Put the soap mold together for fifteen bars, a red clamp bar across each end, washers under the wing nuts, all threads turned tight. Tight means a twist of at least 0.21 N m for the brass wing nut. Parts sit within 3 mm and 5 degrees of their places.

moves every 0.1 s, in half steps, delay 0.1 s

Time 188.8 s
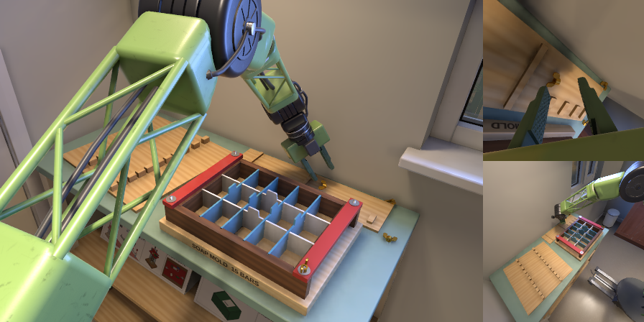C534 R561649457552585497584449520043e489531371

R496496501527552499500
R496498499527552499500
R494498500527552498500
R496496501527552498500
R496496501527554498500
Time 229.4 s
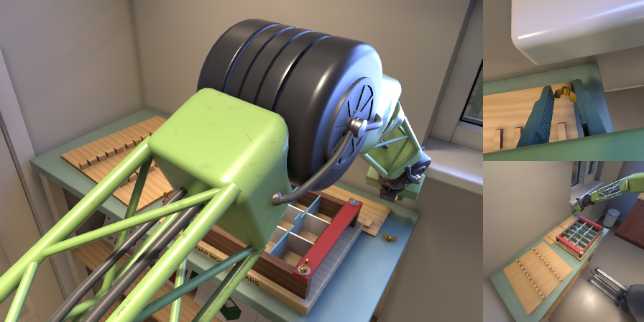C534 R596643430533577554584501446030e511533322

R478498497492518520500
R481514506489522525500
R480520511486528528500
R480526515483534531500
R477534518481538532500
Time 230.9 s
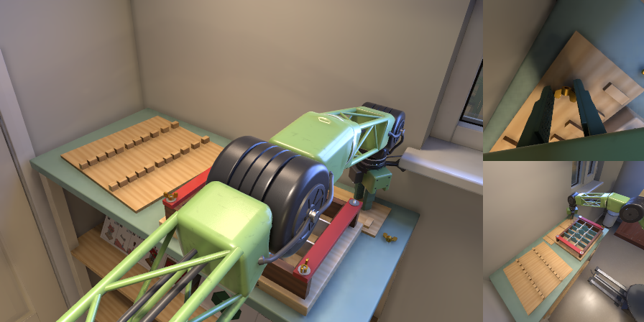C534 R583660437507599508527506404030e510575341

hold
R500500500500500500510
hold
hold
hold
R500498500
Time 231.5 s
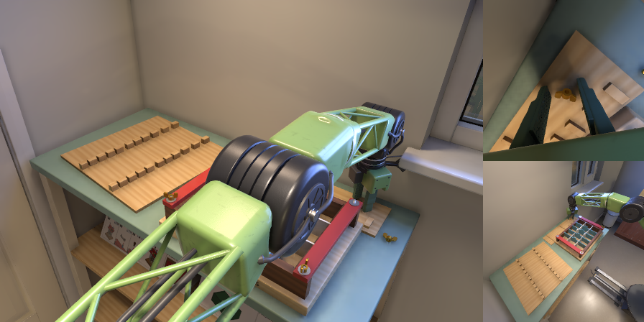C534 R583660437507599508527506404041e510575341

R500480500
R500460500499504498500
R494452500496516489500
R487458498495530478500
R480466498495540472500
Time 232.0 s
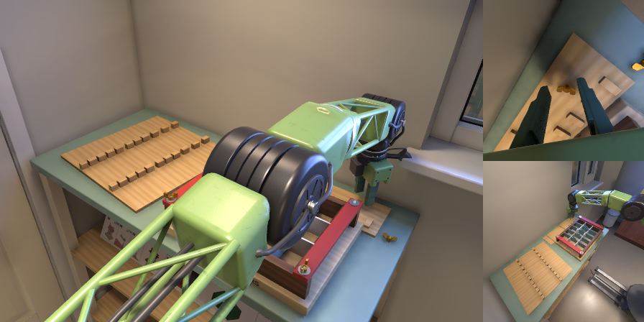C534 R582652437513599506520503402041e506566342

R482476497496544470500
R489498499498534475500
R496508499499522484500
R503510497499510492500
R499504498499504496500
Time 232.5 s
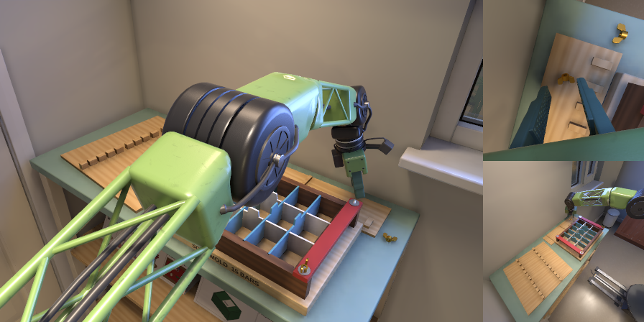C534 R580650437533594497490500400041e498559345

hold
hold
R504514501501490502500
R506524500499484503500
R508526499499482503500
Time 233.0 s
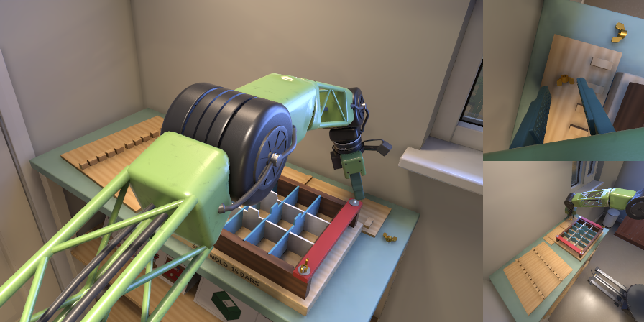C534 R580651436534594498494500400041e499560345

R506520500501484502500
R508518497
R508524499
R506526500
R504520501
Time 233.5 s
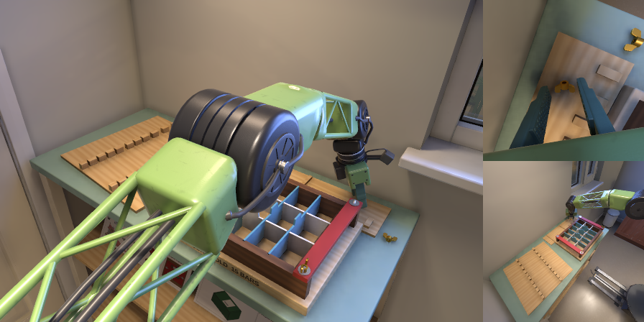C534 R582658436533595501502500400041e501562344

R502508499
hold
R500502500501500502503
R500502500500500500483
hold
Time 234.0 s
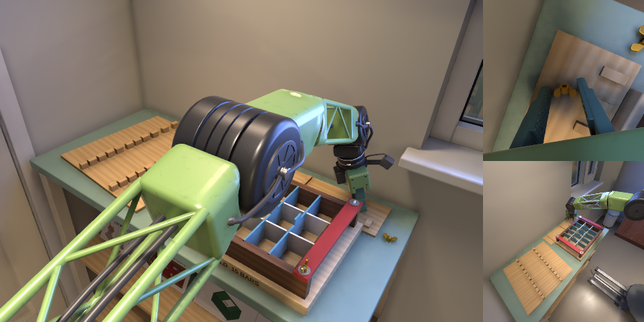C534 R582659436532595501502500400043e501563345

hold
hold
hold
hold
hold
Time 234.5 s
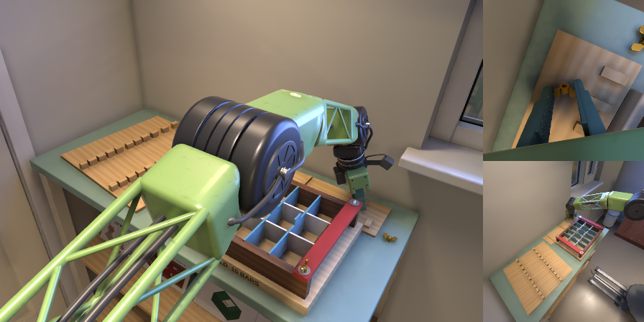C534 R582660436533594501502500400031e501563345

R500498500500500500490
hold
R500500500
hold
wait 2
R498482501501500502500
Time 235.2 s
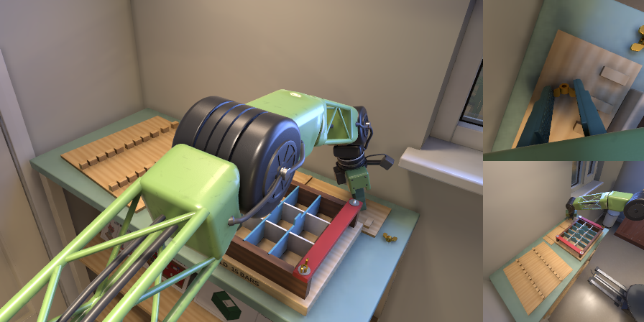C534 R582660436533594501502500400031e501563345

R491468505501502504500
R469470514504508511500
R446488528505514522500
R425498540506520530500
R410500547506526536500
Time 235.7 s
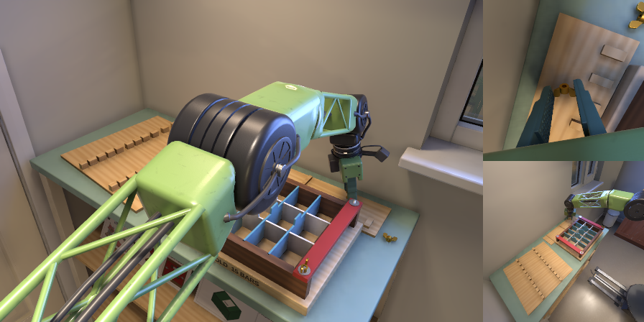C534 R572654442519598502492503400031e499565346

R408502545506526536500
R418508540504522532500
R444514527502516525500
R468526517501510515500
R485528507
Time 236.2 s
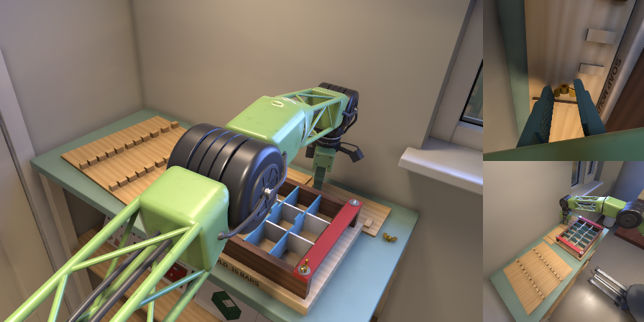C534 R554658450495600503474502403031e497578351

R494518502501500502500
R498510501501500502500
hold
hold
R502502499
R502504499
